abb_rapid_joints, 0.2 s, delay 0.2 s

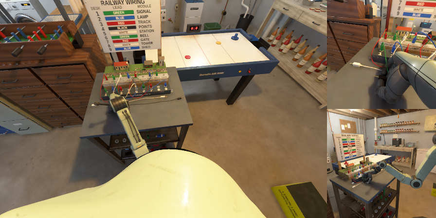R joints -42 16 107 5 -77 39, 506 463 -2, -13 48 -87, 97 25 0, 8, tips 23 37 129, 24 76 130, 8 53 90, -13 48 80. Torso joints 548. Base. Camera 101 14 668, 57 12 -81, 20 -98 0
MoveAbsJ [-41.9,16.3,106.7,4.5,-77.1,38.6], vmax, fine, tool0;
g_MoveTo 7.8;
Set_thumb [23.1,37.1,128.7];
Set_index [23.8,75.6,130.4];
Set_middle [8.1,52.5,89.7];
Set_ring [-13.5,48.5,79.8];
Set_torso [548.2];
Set_base [0.0,0.0,0.0];

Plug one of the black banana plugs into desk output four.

MoveAbsJ [-41.0,15.9,107.0,5.2,-77.0,37.9], vmax, fine, tool0;
g_MoveTo 5.2;
Set_thumb [21.8,39.8,128.4];
Set_index [23.8,73.1,130.4];
Set_middle [7.1,52.5,89.9];
Set_ring [-13.5,48.5,80.3];
Set_base [-0.1,0.0,0.0];
